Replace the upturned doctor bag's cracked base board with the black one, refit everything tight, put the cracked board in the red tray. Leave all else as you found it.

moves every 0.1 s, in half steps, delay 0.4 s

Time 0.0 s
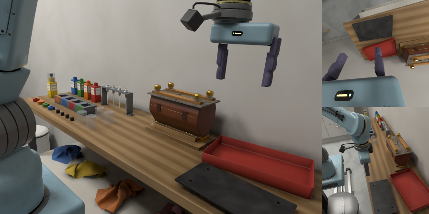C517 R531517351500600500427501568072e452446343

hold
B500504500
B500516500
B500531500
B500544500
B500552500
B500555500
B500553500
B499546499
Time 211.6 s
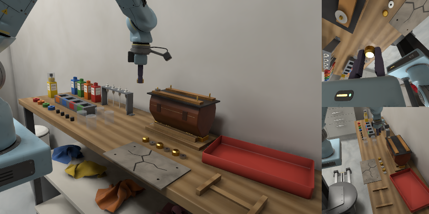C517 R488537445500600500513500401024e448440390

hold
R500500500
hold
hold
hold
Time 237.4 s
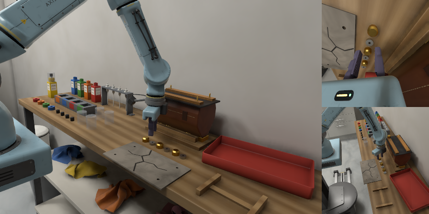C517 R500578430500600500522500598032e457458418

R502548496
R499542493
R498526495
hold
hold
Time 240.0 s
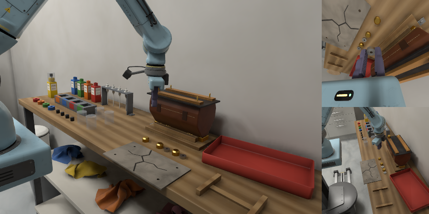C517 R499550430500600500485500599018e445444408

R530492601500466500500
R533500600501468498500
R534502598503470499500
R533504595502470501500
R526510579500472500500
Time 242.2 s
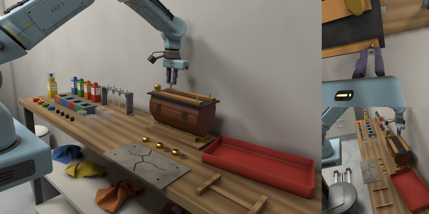C517 R514543473500600500426500567018e455461425

R503506503
R500506504
R497502501
hold
R496500498
hold
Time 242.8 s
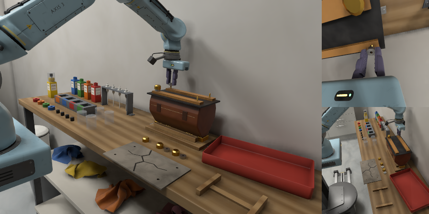C517 R514544474500600500426500567018e456462425

R497500497
hold
R498500495
R501500494
hold
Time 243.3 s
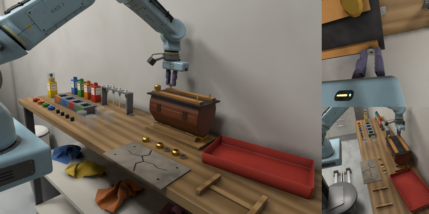C517 R513545474500600500426500567018e455462425

R502500495
R504500495
R503500497
R503500499
hold
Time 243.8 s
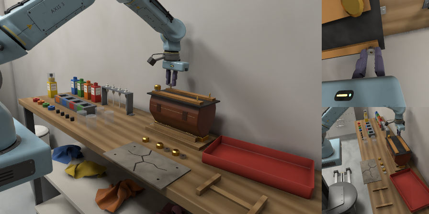C517 R513544474500600501426499567018e455461425

R498500499
hold
hold
hold
R501510498
R501518498
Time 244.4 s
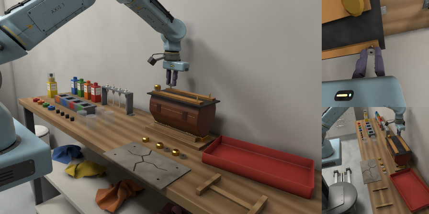C517 R514544474500600500426500567018e456462425

R501514498
hold
hold
R501500498498500499515
hold
hold
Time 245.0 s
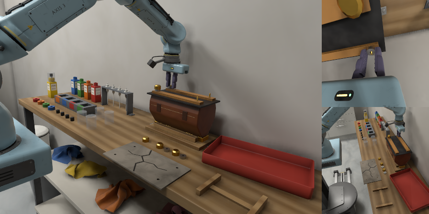C517 R514547474500600500426500567018e456463425

R500500500
R500498500
R497482501
R496462500500498500500
R490448489500482500500
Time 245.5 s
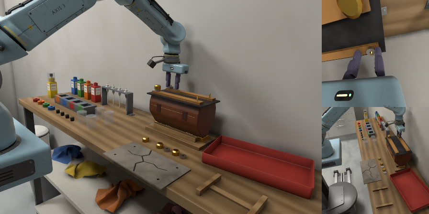C517 R514547474500600500426500567033e456463426

R482448472500466500500
R468464444500456500500
R454482421500452500500
R448494410500452500500
R448498410500452500500
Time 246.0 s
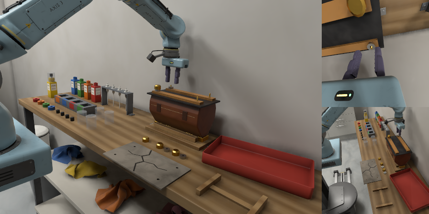C517 R512540473500600500422500563033e454459424

R449502408500450500500
R450510406500450500500
R456530415500446500500
R464554428500440500500
R480576452499442502500
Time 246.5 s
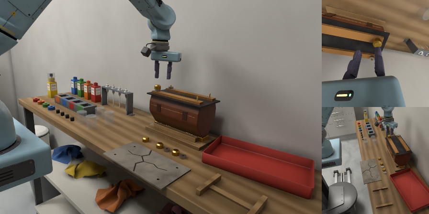C517 R501535453500600500403500524033e445444407

R491592470499444502500
R499600487500448500500
R503598493501454498500
R502596495500456500500
R504586495500460500500
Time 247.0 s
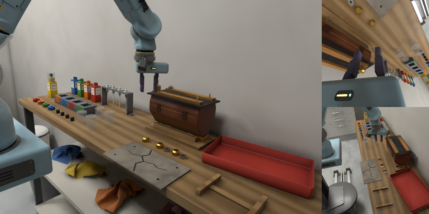C517 R490546432500600500404500472033e443438395

R503566497500470500500
R503544499500480500500
R501522498501490498500
R500506500
R500500500500500500500
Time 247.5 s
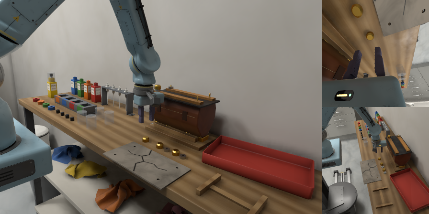C517 R490572429500600500426500433033e460451399

hold
hold
R500518500
R500538500
R503546503
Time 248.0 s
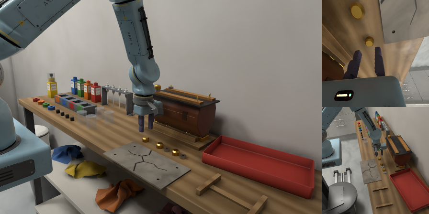C517 R490578429500600500432500426033e463455401

R503542503
R502526501
R502508501
hold
hold
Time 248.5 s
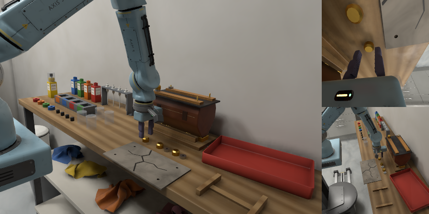C517 R490585430500600500432500426033e466460404

R499500502500500500467
hold
hold
hold
hold
hold
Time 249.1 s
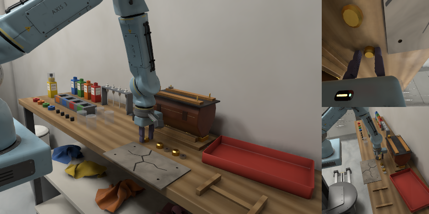C517 R491588430500600500432500426033e468462405

hold
hold
hold
R500494500
R500484500500498500500
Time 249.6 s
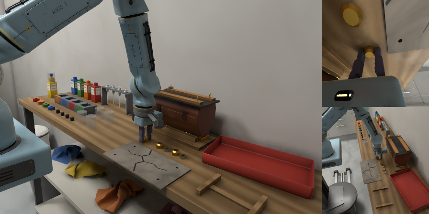C517 R491588430500600500432500426024e468462405

R501458498500492500500
R501434498500484500500
R502410496500480500500
R503400499500476500500
R503396499500474500500
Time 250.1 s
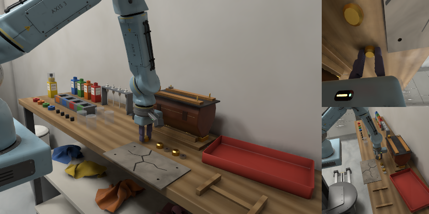C517 R491587430500600500433500426023e467461405

R503396499500474500500
R504394502499474502500
R507398510499474502500
R519412530500472500500
R532428551500468500500
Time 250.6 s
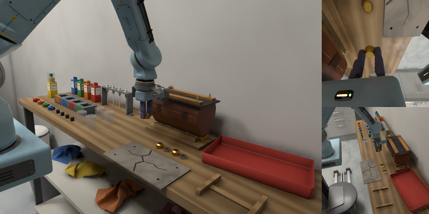C517 R491563429501600500448500414023e457447392

R542454573499468502500
R550478585500472500500
R552496590500474500500
R551500592502474501500
R550502590502474501500
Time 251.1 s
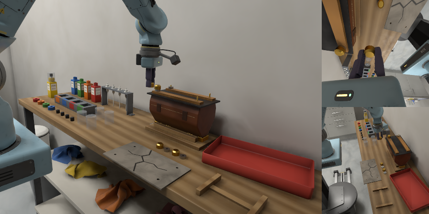C517 R494539434501600500470500405023e449440387

R547504582501478498500
R535510564501482498500
R524514541500486500500
R511510516500492500500
R503504503
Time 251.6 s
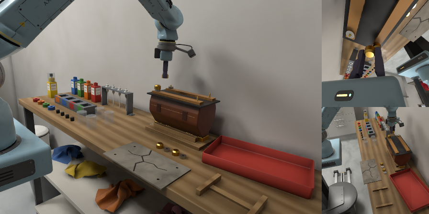C517 R509535459499600500498500400023e462453400

hold
hold
hold
hold
hold
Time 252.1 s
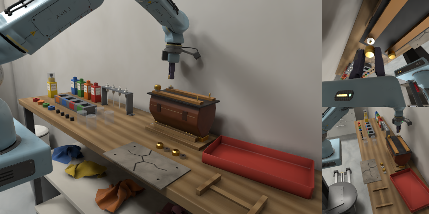C517 R515537469500600500509500400023e467462408

R502520501
R504538502
R502540501
R500528500501502498500
R498514499501510498500
R498506499500524500500
R496504500499554502500
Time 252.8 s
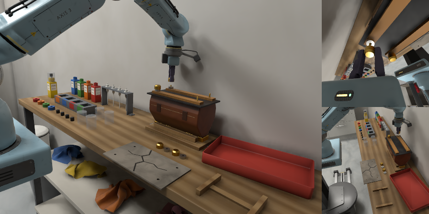C517 R515541469500600500509500400023e468463408

R493504501499584502500
R492504503500600500500
R493504506500606500500
R495504507499608502500
R496504509497610501500
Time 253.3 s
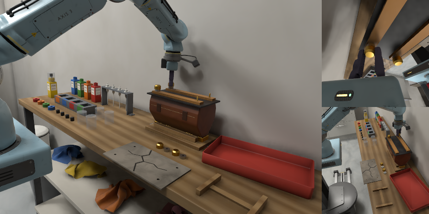C517 R515545469500600500488500401023e467464410

R498504510497608501500
R500504511497612501500
R504504511499612502500
R507504510499612502500
R509504508499614502500
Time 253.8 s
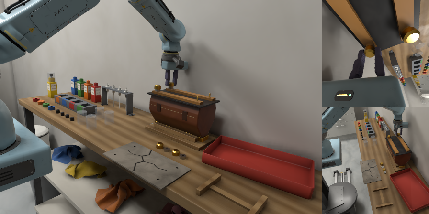C517 R513545471500600501411500454023e462461415

R510504507499616502500
R513506506497618501500
R514506504497618501500
R515506500500620500500
R516506498500620500500
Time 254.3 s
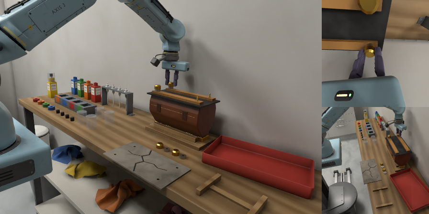C517 R513545474500600500416500554023e457462424

R516506494499618502500
R515506491499618502500
R511506490497608501500
R508506492498566499500
R504506495500522500500
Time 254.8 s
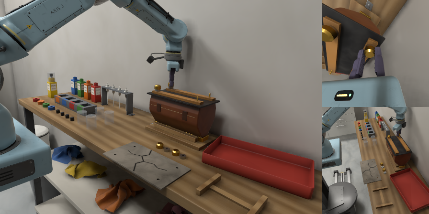C517 R516545475500600500511500599023e453465431

R503506497500504500500
hold
R503506497498498499510
R502504501498490499500
R498502504500472500500
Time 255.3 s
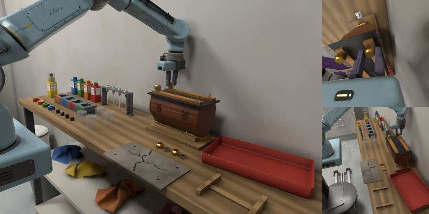C517 R518545474500600500574500567023e450467436

R494496508500434500500
R492498509500400500500
R488500508503384499500
R484500502503382499500
R484500497500384500500
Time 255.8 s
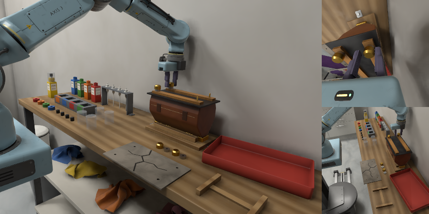C517 R518545474500600500568500574033e451467436

R486498496500382500500
R488500493501382498500
R490500489501382498500
R490500487500386500500
R495500487500390500500
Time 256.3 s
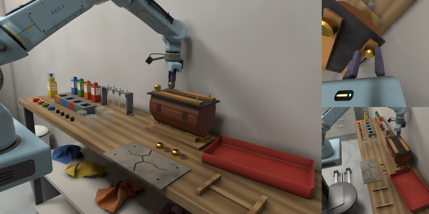C517 R514545476500600500472500596033e454464429

R497500486501388498500
R500500485503388499500
R505500485500390500500
R508498486500394500500
R508500491500396500500
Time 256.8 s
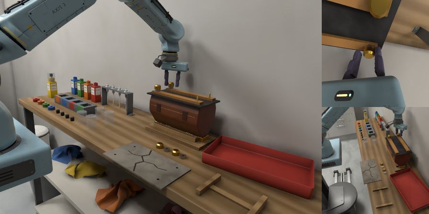C517 R512545473500600500402500519033e458461421

R510500491500396500500
R511500494500398500500
R512500499502398501500
R512500503502406501500
R507502503500444500500
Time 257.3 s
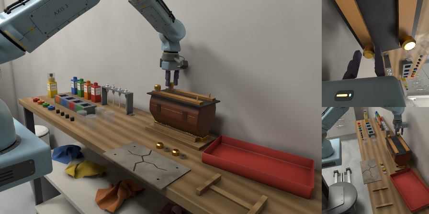C517 R513545469500600500433500426033e463461413

hold
hold
hold
R500500500500510500466
R497500501500524500500
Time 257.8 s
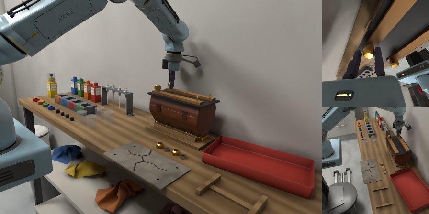C517 R516545469500600500509500400033e468465409

R495500502500556500500e494496504
R491500500500586500500
R490500502500600500500
R489500504499606502500
R491500505499606502500
